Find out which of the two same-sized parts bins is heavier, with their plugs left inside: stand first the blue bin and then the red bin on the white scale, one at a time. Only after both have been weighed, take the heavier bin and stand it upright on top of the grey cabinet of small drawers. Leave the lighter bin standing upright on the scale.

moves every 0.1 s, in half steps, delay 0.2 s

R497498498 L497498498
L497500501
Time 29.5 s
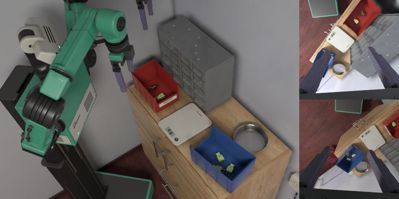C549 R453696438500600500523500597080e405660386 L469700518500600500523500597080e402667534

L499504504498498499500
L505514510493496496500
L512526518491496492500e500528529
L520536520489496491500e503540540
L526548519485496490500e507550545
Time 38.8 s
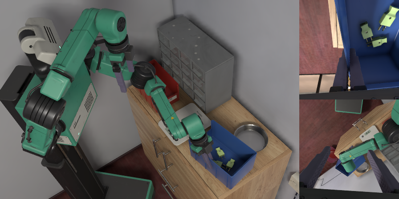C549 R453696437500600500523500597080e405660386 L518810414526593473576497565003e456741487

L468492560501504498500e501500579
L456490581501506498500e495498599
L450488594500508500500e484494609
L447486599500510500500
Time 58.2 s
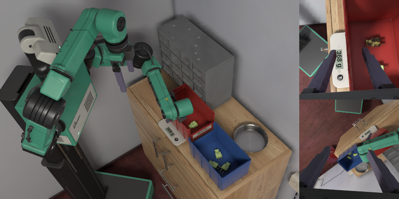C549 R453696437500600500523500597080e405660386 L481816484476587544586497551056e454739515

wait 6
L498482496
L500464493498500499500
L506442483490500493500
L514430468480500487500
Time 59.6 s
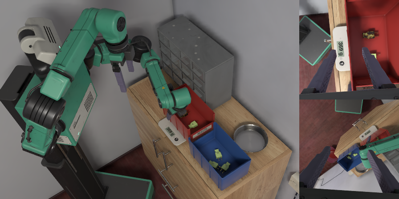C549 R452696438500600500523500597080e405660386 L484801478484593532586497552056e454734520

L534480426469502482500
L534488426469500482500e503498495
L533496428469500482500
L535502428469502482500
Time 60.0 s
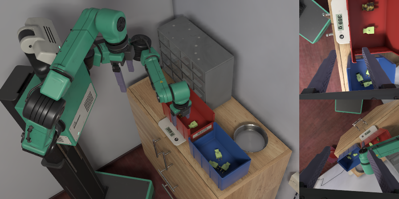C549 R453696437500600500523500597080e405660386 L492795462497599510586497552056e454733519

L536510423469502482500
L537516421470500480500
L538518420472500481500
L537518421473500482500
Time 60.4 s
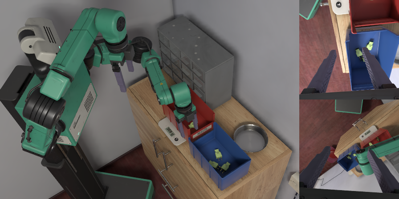C549 R452696438500600500523500597080e405660386 L500795446510599488586498552056e455735517

L527514437482500488500
L517510459492500495500
L508504481
L499500494
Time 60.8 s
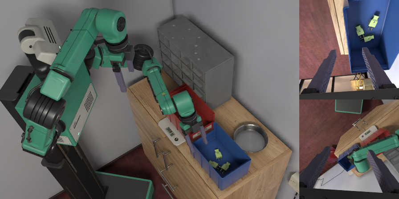C549 R453696437500600500523500597080e405660386 L508799430521593470585498552056e455739510

hold
hold
hold
hold
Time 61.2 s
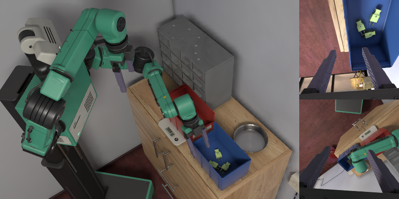C549 R453696437500600500523500597080e405660386 L509800428521593469585497552056e455740508

L501510496500500500494
L504526491
L506544483500502500500
L510558478
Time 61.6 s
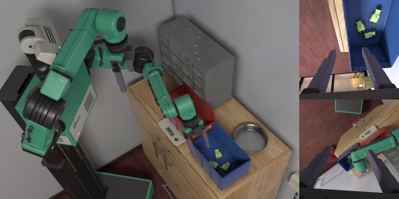C549 R453696437500600500523500597080e405660386 L510801428521593469585498552056e455740508

L511566476
L511564476e493516452
L508550481e495510461
L505532489e495508471
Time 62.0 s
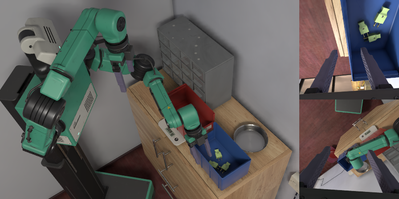C549 R453696437500600500523500597080e405660386 L512813423520593469586498551050e455744500

L501514496
hold
hold
hold
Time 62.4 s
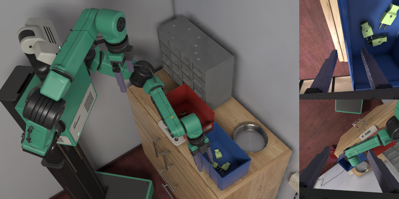C549 R453696437500600500523500597080e405660386 L514821420521593469586498551050e454746493

hold
hold
L497498501500500500460
L497498501500500500460
L497498501500500500460
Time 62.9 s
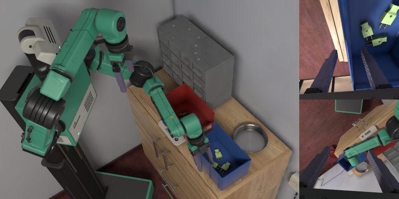C549 R453696437500600500523500597080e405660386 L514821420521593469586498551050e454746493

L497498501500500500480
hold
hold
hold
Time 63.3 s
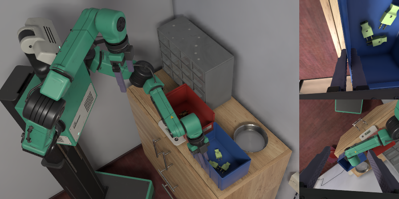C549 R453696437500600500523500597080e405660386 L514821420521593469586498551002e454746493

hold
L498490499
L498478499
L500456500499502497500
L497436501
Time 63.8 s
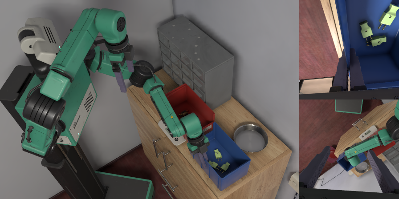C549 R453696437500600500523500597080e405660386 L514820420520593469586499551003e454746494

L496432502
L497446501
L498468499
L499484497
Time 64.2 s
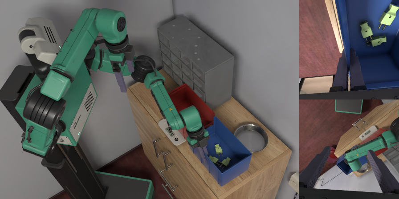C549 R453696437500600500523500597080e405660386 L514808421521593469586498551003e456743498

hold
L497496501
L497496501502500497500
hold
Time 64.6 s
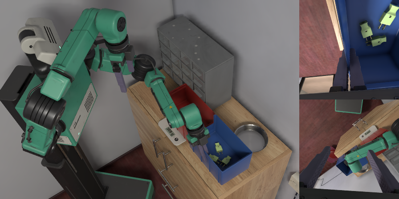C549 R453696437500600500523500597080e405660386 L514806420520593468586498551003e456741498

L497494501
L497486501
L497472501
L500448500
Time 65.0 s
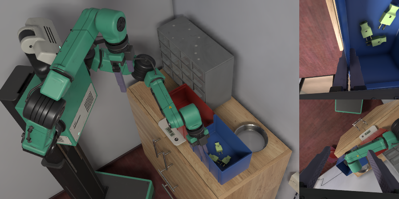C549 R453696437500600500523500597080e405660386 L514806420521593469586497551003e456742498

L502422501e513466506
L504402505e516460505
L506392509e513456509
L507390514
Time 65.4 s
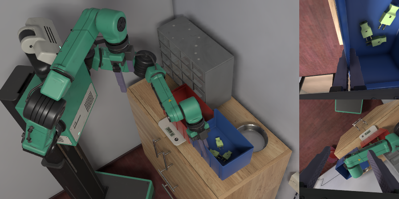C549 R453696437500600500523500597080e405660386 L515793421521593469586497551003e458737499

L507390522
L505394532
L505398544
L500404555
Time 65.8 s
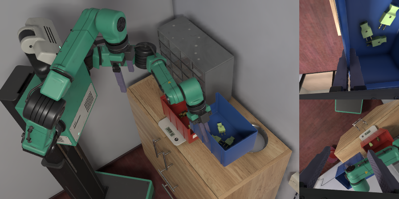C549 R453696437500600500523500597080e405660386 L516770424521593469586497551003e460728502

L498410565
L494416575
L491424583e489466550
L489432586501498498500
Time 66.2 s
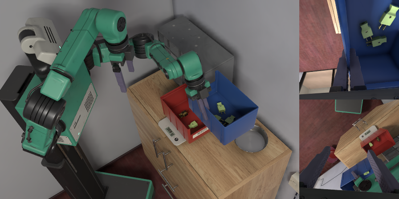C549 R453696437500600500523500597080e405660386 L517751437521593469586497551003e460721509

L487438589
L486444594
L486450598
L485456600
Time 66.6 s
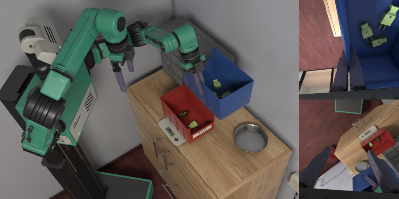C549 R453696438500600500523500597080e405660386 L515737456522593469586497551003e456715521

L484462602
L484470604
L483480606
L483490606
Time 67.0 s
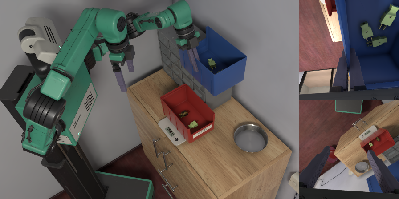C549 R453696438500600500523500597080e405660386 L512729478522593469586497551003e449713532

L483498606
L484510604
L485520603
L486530598
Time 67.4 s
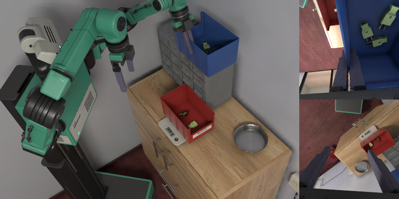C549 R453696438500600500523500597080e405660386 L509728501521592468586498551003e439713543

L488540595
L489546583504498498500
L491548566
L493542543
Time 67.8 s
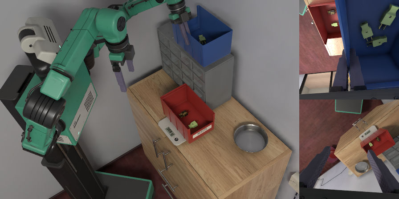C549 R453696438500600500523500597080e405660386 L507737523521592468586498551003e428714550

L495530523
L496514507
L496502499
hold
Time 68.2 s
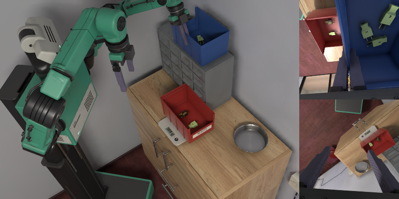C549 R453696438500600500523500597080e405660386 L506746531522593470586497552003e422713553

hold
hold
L498500499500500500540
L498500499500500500540
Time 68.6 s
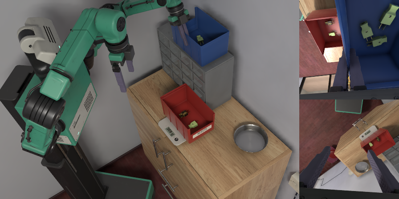C549 R453696437500600500523500597080e405660386 L506746531522593470586497552003e421713553

L497500498498500499540
L497500498498500499540
L498498499501500498517
hold
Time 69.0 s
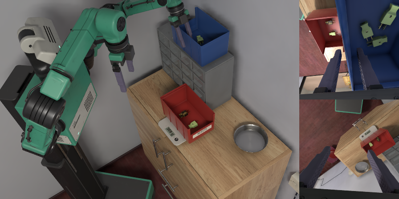C549 R453696438500600500523500597080e405660386 L506746531521593469586497552043e422713553

hold
hold
L497490498
L497474498
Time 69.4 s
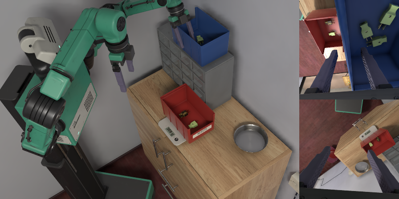C549 R453696438500600500523500597080e405660386 L506746531522593469586497552050e421713553

L497450498
L497426498
L490416493
L482420488e524488485
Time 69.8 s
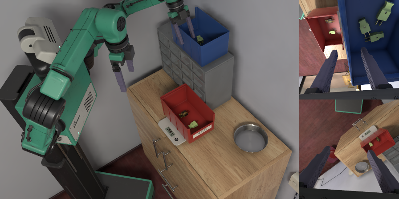C549 R453696438500600500523500597080e405660386 L506739531522593469586497552050e423713552

L460436477
L434460462
L418480454
L415488451499500502500
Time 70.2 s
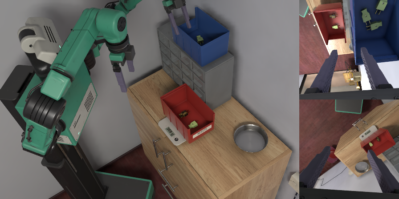C549 R453696437500600500523500597080e405660386 L500724528522593470585496552050e427711550

L427492457
L449494469
L471498479
L488500490
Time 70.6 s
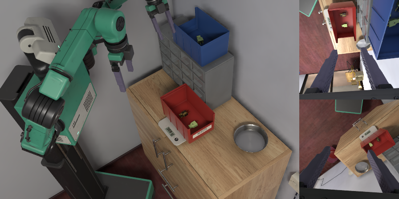C549 R452696438500600500523500597080e405660386 L484721519523593470585496552050e415710555

hold
hold
hold
hold
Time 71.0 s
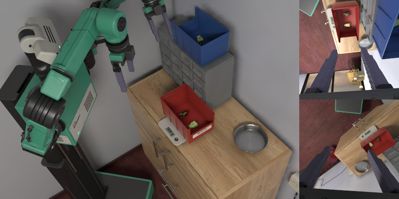C549 R453696438500600500523500597080e405660386 L483721517522593470585497552050e413710555

hold
L495498497
hold
hold
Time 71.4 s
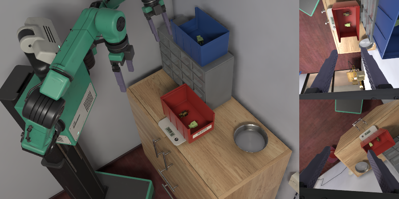C549 R452696438500600500523500597080e405660386 L482721517522593469585497552050e413710555

L497496498
hold
hold
hold
hold
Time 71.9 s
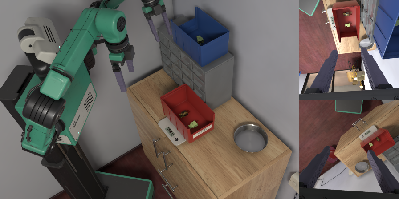C549 R453696438500600500523500597080e405660386 L482721517522593469585497552050e413710555

hold
hold
hold
hold
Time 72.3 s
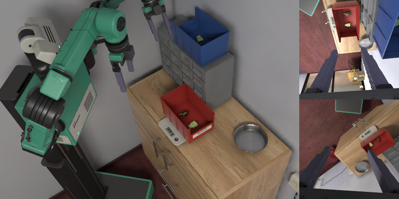C549 R453696438500600500523500597080e405660386 L482721517522593469585497552050e413710555

hold
hold
hold
hold
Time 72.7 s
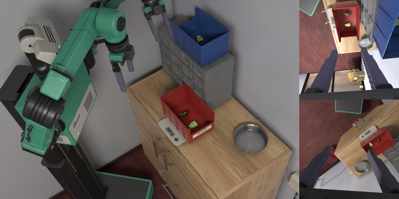C549 R453696438500600500523500597080e405660386 L482721517522593469585497552050e413710555

done
